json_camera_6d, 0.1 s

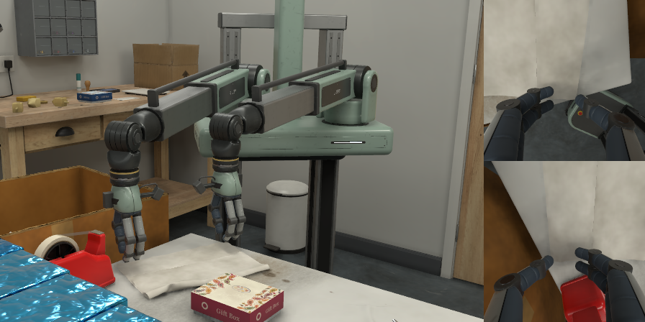R -243 189 1214, -2 97 23, 54 20 -82, 32, tips 0 -25 145, 12 24 146, -12 24 146. L -39 162 1338, -2 97 23, -54 -20 81, 32, tips 0 25 145, 12 -24 146, -12 -24 147. Camera 1259, 2 -97 -23
{"right": {"position": [-0.243, 0.189, 1.214], "rotation": [0.840, -0.110, 0.532, 0.543, 0.199, -0.816], "gripper": 0.032, "thumb": [0.000, -0.025, 0.145], "index": [0.012, 0.024, 0.146], "middle": [-0.012, 0.024, 0.146]}, "left": {"position": [-0.039, 0.162, 1.338], "rotation": [-0.839, 0.113, -0.533, -0.544, -0.204, 0.814], "gripper": 0.032, "thumb": [0.000, 0.025, 0.145], "index": [0.012, -0.024, 0.146], "middle": [-0.012, -0.024, 0.147]}}

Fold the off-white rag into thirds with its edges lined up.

{"right": {"position": [-0.244, 0.194, 1.216], "rotation": [0.845, -0.109, 0.524, 0.535, 0.200, -0.821], "gripper": 0.027, "thumb": [0.000, -0.020, 0.145], "index": [0.012, 0.020, 0.146], "middle": [-0.012, 0.020, 0.146]}, "left": {"position": [-0.041, 0.167, 1.340], "rotation": [-0.843, 0.112, -0.526, -0.537, -0.205, 0.818], "gripper": 0.026, "thumb": [0.000, 0.020, 0.145], "index": [0.012, -0.019, 0.146], "middle": [-0.012, -0.019, 0.147]}}
